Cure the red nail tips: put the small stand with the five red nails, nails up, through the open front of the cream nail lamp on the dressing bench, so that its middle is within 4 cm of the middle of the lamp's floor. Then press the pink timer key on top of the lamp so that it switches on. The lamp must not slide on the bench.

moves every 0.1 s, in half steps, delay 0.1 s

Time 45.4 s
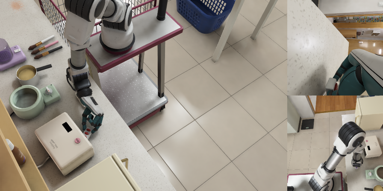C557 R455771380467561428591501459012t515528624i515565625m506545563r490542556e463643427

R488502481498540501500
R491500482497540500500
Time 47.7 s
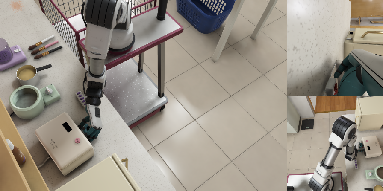C557 R450774374438560449564500423027t515517624i515576626m506544574r490540565e475646423

R531482511500520500500
R540470512501524502500
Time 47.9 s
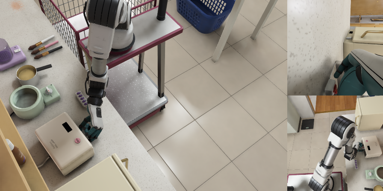C557 R452773375436560452560500420027t515517624i515576626m506544574r490540566e479644424

R536448510511514501500
R521426504521500501500
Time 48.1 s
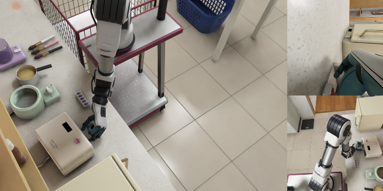C557 R456770376432560458553501415027t515517624i515576626m506544574r490540566e484639429

R507412502527486499500
R499414498527478499500
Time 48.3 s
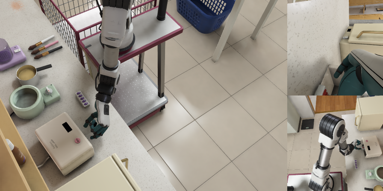C557 R458762377432563462555509417027t515517624i515576626m506544574r490540566e484630443

R491418494529476498500
R484420489527476499500
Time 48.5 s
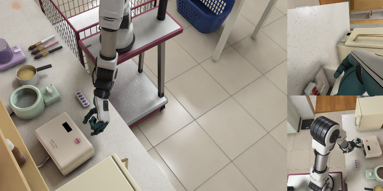C557 R458754376436567463562517423027t515517624i515576626m506544574r490540566e480623454

R463440478520482500500
R444464463513490500500
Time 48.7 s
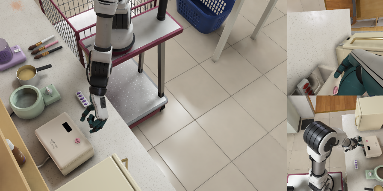C557 R456746375439570464568523430027t515517624i515576626m506544574r490540566e476620461

R438494459
R448510465
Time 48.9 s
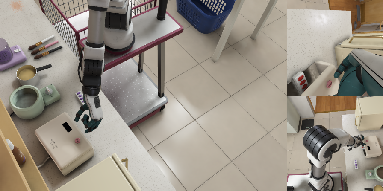C557 R450744370439572465569526433027t515517624i515576626m506544574r490540566e471621459

R473522481
R490526493
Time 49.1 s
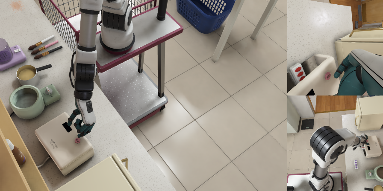C557 R445746367440572466570526433027t515517624i515576626m506544574r490540566e468623456

R501524502
R501518504500500500500e493510480
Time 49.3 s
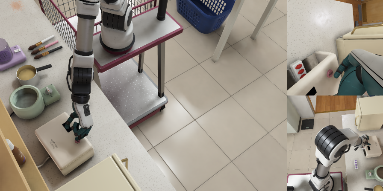C557 R444749366440572465570526433027t515517624i515576626m506544574r490540566e468624453

R500508503
hold
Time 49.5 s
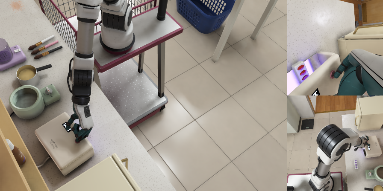C557 R444751366440572465570526433027t515517624i515576625m506544574r490540566e467625452

hold
hold
R501484504t500488500i501514500
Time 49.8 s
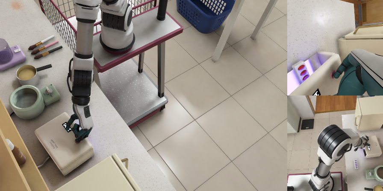C557 R444751366440572465570526433027t515517624i515575625m506544574r490540566e467625452

R504468505t500477500i501530498
R517448509500496500500t500475499i502536494
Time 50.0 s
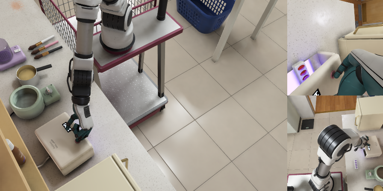C557 R444750366440572465570526433037t515511624i515583626m506544574r490540566e467624454

R535440519500492500500t500482498i501520496
R557442529500488500500i500504500
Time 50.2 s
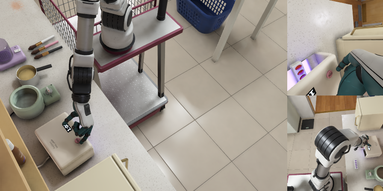C557 R446744367441572464571526434067t515494624i516608622m506544574r490540566e468621461

R574454534500484500500i499496502
R579464538500484500500i499495502
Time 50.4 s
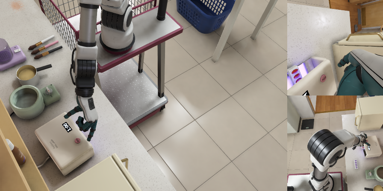C557 R453739370442572462574526438073t515489623i516610622m506544574r490540566e470619467

R575466536500484500500t500499500
R557474529500488500500
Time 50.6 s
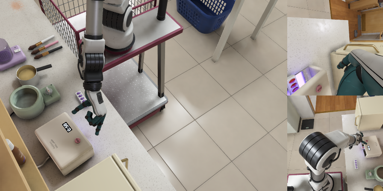C557 R461736374444572458577526442071t515488623i515605624m506544574r490540566e472617473

R537482519500492500500
R521490511
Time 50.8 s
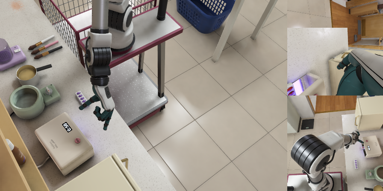C557 R466733376446572456579526445071t515488623i515605624m506544574r490540566e474616476

hold
hold
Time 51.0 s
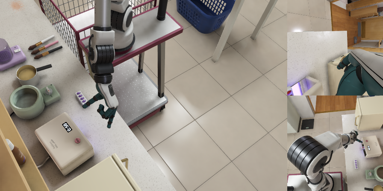C557 R468733377446572455580526446071t515488623i515605624m506544574r490540566e474616477

hold
hold
hold
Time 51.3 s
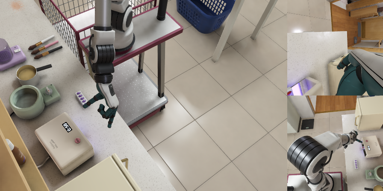C557 R468733377447572456580526446071t515488623i515605624m506544574r490540566e474616477

hold
hold
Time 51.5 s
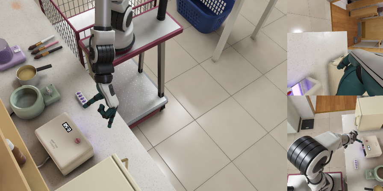C557 R468733377447572456580526446071t515488623i515605624m506544574r490540566e474616477

hold
hold
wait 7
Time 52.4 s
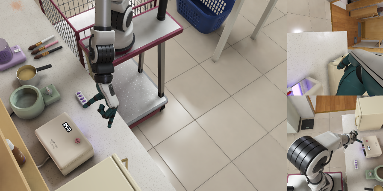C557 R468733377447572456580526446071t515488623i515605624m506544574r490540566e474616477

done
